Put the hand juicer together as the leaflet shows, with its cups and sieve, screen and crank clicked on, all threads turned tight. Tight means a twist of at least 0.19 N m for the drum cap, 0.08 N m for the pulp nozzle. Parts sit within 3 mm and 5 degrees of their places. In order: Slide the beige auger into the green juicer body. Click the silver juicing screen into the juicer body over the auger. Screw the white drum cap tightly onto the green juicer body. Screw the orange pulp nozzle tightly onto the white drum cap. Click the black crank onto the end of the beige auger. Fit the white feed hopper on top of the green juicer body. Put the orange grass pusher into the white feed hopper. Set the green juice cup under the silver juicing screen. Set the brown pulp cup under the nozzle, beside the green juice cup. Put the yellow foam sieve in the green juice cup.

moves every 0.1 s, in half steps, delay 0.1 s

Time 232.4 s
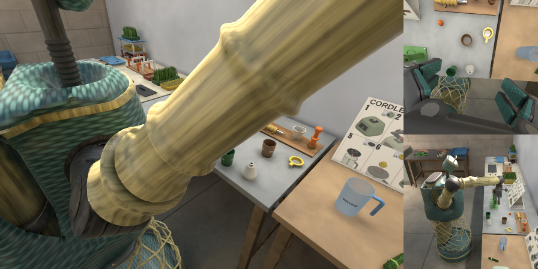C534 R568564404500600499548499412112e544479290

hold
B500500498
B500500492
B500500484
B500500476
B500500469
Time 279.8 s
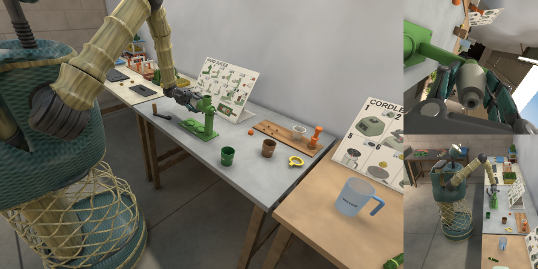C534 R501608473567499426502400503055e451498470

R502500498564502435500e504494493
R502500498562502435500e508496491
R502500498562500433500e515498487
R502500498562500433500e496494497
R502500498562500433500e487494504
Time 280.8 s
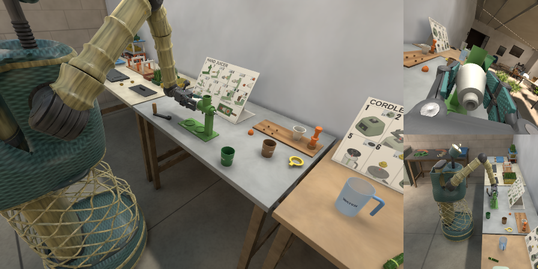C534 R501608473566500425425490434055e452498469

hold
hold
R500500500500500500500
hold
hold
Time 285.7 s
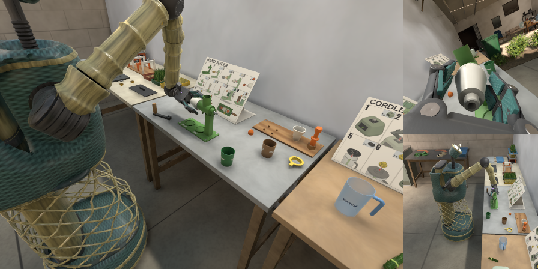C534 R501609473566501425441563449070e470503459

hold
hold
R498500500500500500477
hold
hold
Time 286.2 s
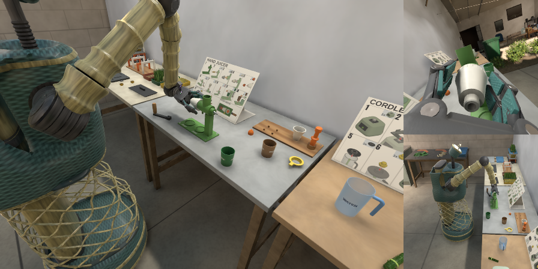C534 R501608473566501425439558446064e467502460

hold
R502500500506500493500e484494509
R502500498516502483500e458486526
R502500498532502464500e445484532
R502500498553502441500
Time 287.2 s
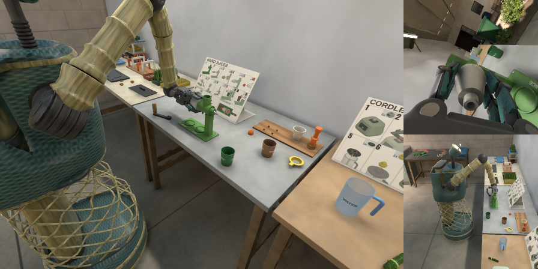C534 R501608473566500425496600497055e454498468

R502500498561500433500e491496504
R502500498561502433500e512498492
R502500498561502433500e516500489
R502500498560502435500e496498499
R502498498561502433500e510500492
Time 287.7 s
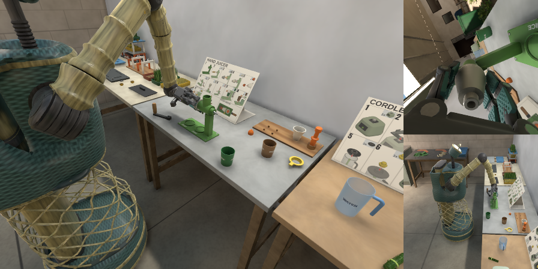C534 R501608473566501425554569548055e452498469

R502498498563502429500e512500492
R502500498566502426500e489498506
R500498500564504427500e505502497
R500498500561504431500e509502496
R500500500561504433500e486498509
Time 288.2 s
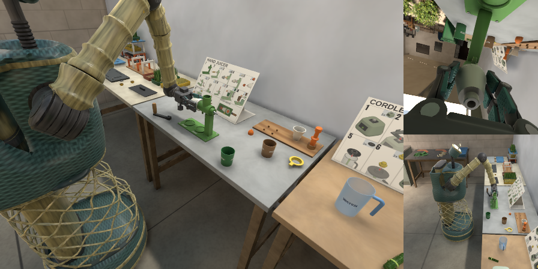C534 R501608473567501426573479565055e452498468

R500498500561504433500e504500499
R500498500561504433500e514502493
R500500500562506433500e496500501
R500498500564506433500e512500492
R500500500564504433500e512498490
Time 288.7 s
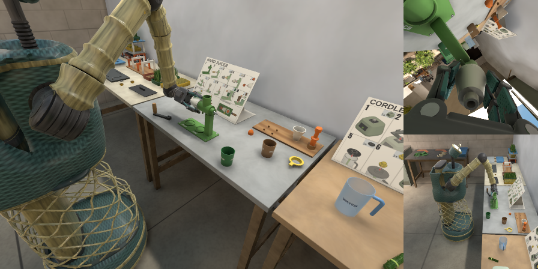C534 R501608473567500426540416537055e451498470

R500500500565504431500e491496502
R498500500565504431500e510498490
R498500500564502433500e513496488
R498500500564502433500e489494502
R498500500565502431500e508496491
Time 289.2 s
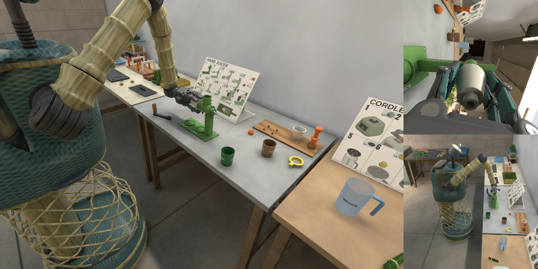C534 R501608473566499425477404481055e452498469

R498500502565500431500e512498490
R498500502562500433500e487494504
R498500502562500433500e489496504
R498500502555500442500e503498495
R500500500541500457500e510500492
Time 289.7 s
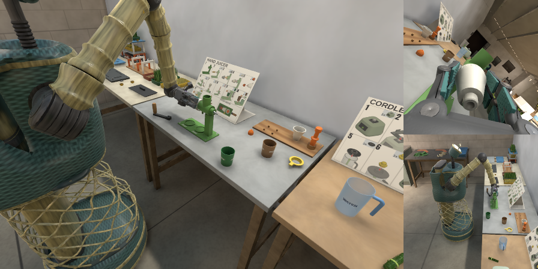C534 R501608472566500425431462439055e451498470

R500502500526500475500
hold
R500502500502500498500
hold
hold
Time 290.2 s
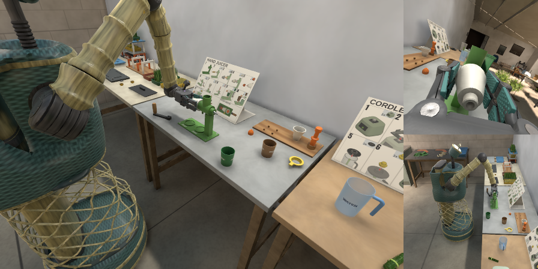C534 R501608472566500425425492434055e451498470

R500500500500500500500
hold
hold
hold
R500500500500500500515
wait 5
R500500500497500505500
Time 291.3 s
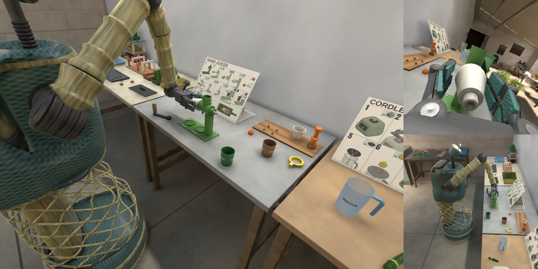C534 R501608472566500425425492434070e451498470

R500500500489500516500
R500500500476500530500e521502488
R500500500455498552500e532506482
R500500498439498569500e539508479
R500500498432498576500e539510479
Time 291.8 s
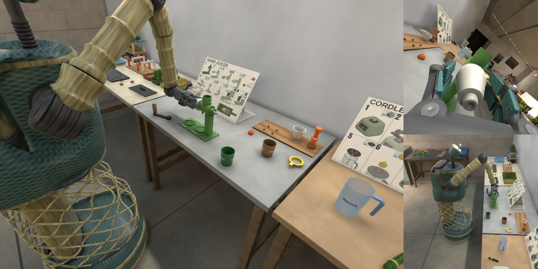C534 R501608472566501425434453441070e455498467

R500500500432498576500e537510479
R500500500432498576500e535510478
R500498500432498576500e535510478
R500498500432498576500e533512480
R500500500434500576500e530512482
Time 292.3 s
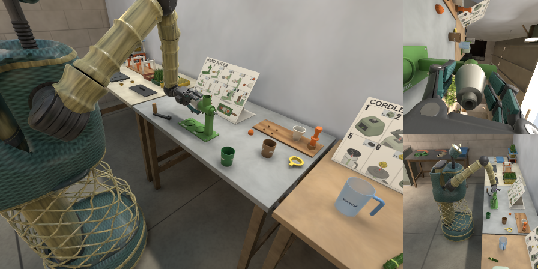C534 R501608472567501425492401492070e465501461

R500500500434500574500e530512484
R500500498437498571500
R500502498439498569500e488496508
R498500500439498569500
R498498502437498571500e507502495
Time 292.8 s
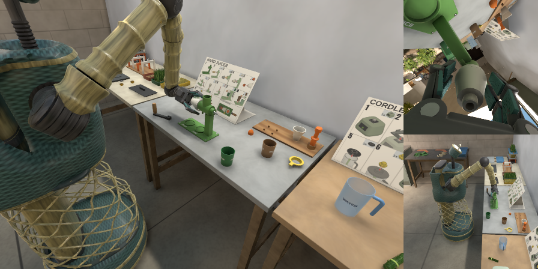C534 R502608472566501425555431547070e470502458

R500500500439498571500
R502502498439498569500e486494507
R498498502436498573500
R495496503434498574500e511504494
R502500498434498574500
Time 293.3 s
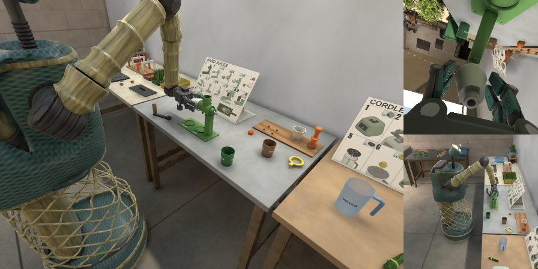C534 R501608473566501425574514565070e469502459

R505504497436498573500e488496508
R498498502436498573500
R495496503434498574500e512504492
R500502498436498575500e504500499
R505504497436498573500e486494509
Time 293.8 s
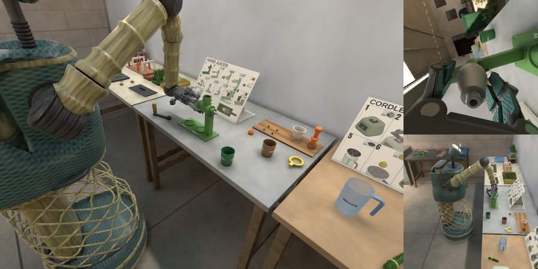C534 R502609472566501425529592527070e471503458

R497496504437498569500
R495498503439498569500e516508489
R502502498439498571500e498498500
R503500496436498573500e486494507
R496496501434498574500
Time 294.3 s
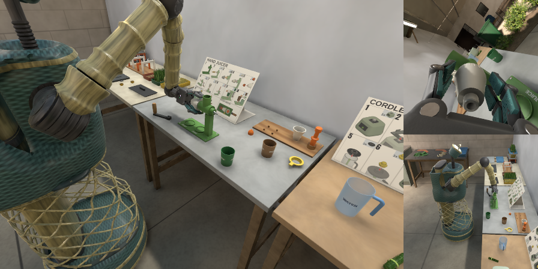C534 R502609472566501425470592475070e470503458

R498500502447500563500e502500500
R504502499463500542500e481494513
R500500500480500520500e476492516
R496498501493500507500
hold
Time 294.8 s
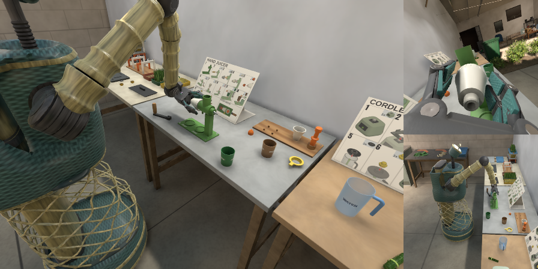C534 R501608472566500425438558446070e467502461

R502500498502500500477
hold
R498498502
hold
hold
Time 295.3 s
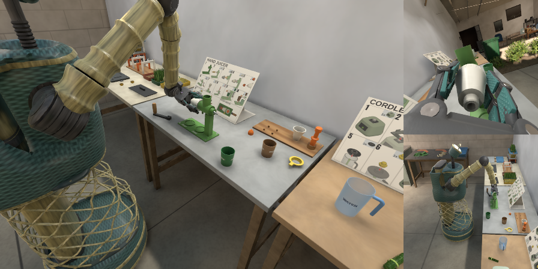C534 R501608472566501425438558447056e467501460

R500500500508500491500e477492514
R500500500517500479500e449486531
R500500500535500460500
R500500500553500439500
R500500500561502431500e472494517
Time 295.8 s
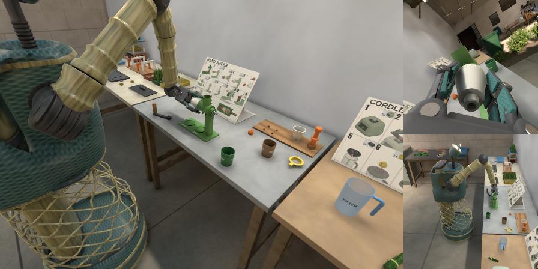C534 R502608472566501425459584465056e457498466

R500500500561502431500e485498511
R500500500561502433500
R500500500561502433500e470496516
R500500500561504433500e489500506
R500500500561504433500e507502495
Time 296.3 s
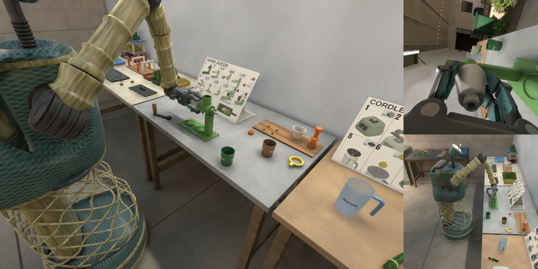C534 R502608472566501425515598514056e451497469

R500500500561502433500e521502488
R500500500563502429500e502500500
R500500500566504428500e491498506
R500500502563504429500e507502495
R500500502561504431500e502502500
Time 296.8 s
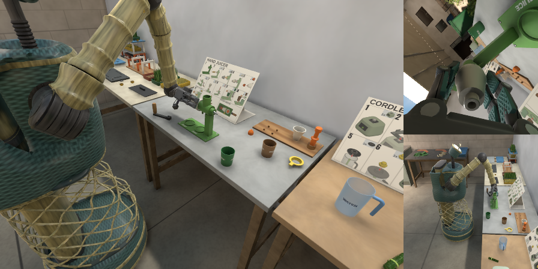C534 R502608472566501425566545560056e452497469

R500500502561504433500e497502504
R500500502559504432500e511504496
R500500502561504433500e502502500
R500500502561506433500e486500509
R500500502561506433500e509502496
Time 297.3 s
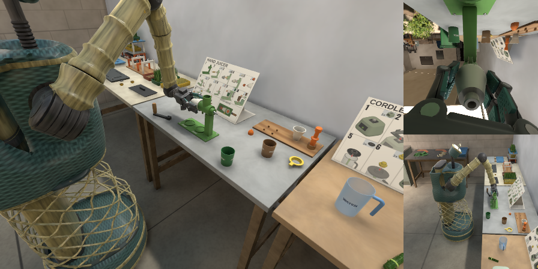C534 R502608472568501426568462562056e452497469

R500500502560506435500e509502494
R498500502562506435500e495498503
R498500502562504435500e514500491
R498500502559504439500e512500492
R498500502546504454500
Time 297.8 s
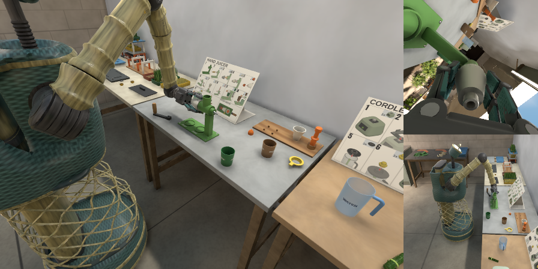C534 R502608472567500426525406522056e452498469

R498500502531502469500e489496504
R498500502526502475500e498498500
R498500502525502477500e516500489
R498500502525502477500e531502480
R498500502523502478500
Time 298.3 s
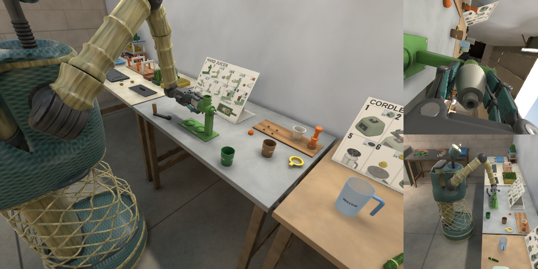C534 R502608472567500425494400496056e452498469

R498500502518502483500e503498495
R498500502512500490500
R498500502510500492500
R500500500498500502500
hold
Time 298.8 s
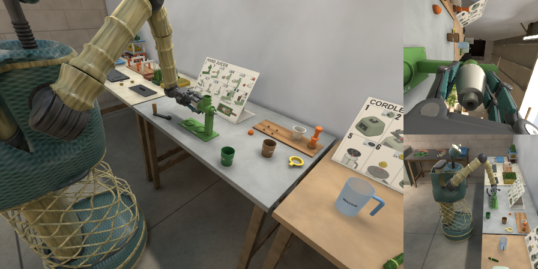C534 R502608472566499425482403485056e453498468

R500500500497500504500
hold
hold
R500500500498500502514
hold
hold
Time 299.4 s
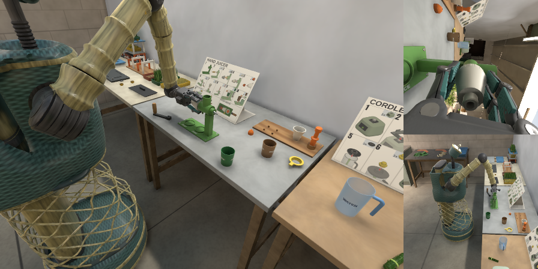C534 R502608472566499425484402486059e453498468

hold
R495500505
R479500522e492504509
R465498542e485506515
R459498551502500500500e496510511
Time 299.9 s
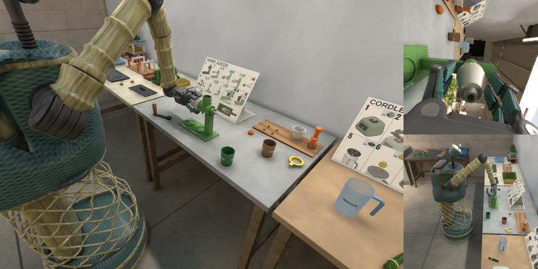C534 R499608475566499425484402487070e452499469

R469498553508500502500e507508504
R505496546515498505500e517496485
R541494541525496509500e529484465
R566490536533496511500e543478448
R581490535536498513500e552478435
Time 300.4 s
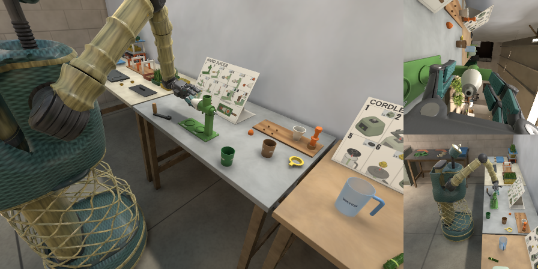C534 R500607488567513427490404473070e455499467

R587490534538498514500e555480429
R588490530538496514494e556484424
R585488523538496516500e557486420
R583490515535496519488e558488414
R577492503533494521500e560490406
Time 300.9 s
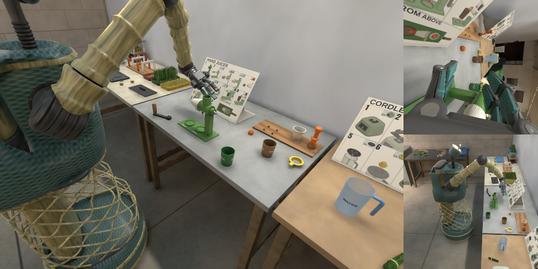C534 R524604497563549440505420440058e473494445

R566496489530490524494e560492396
R555498472527488528500e558492385
R546500454523484529500e556494373
R533504435516478532500e551498357
R519508418511474535500e546504344
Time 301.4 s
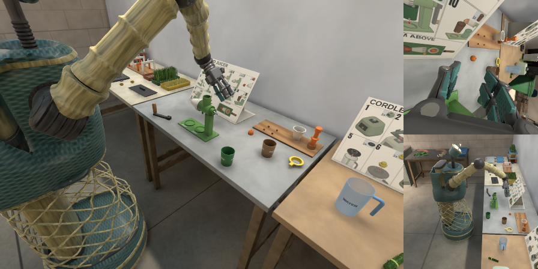C534 R538605489554574459529438427052e486493421

R509510404509470535500e539512335
R508514402507466534500e534520331
R514522409507464534500e534538344
R528528424507464534500e532554360
R544536446507464534500e537570389
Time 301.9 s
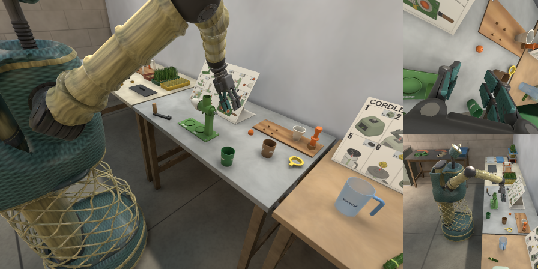C534 R541609465536591480567460438052e497498378

R559542469507466534500e540578424
R576548495510468533500e544582464
R583554513511472529500e548584495
R584556521509474526500e546582515
R573556521508478522500e540574526
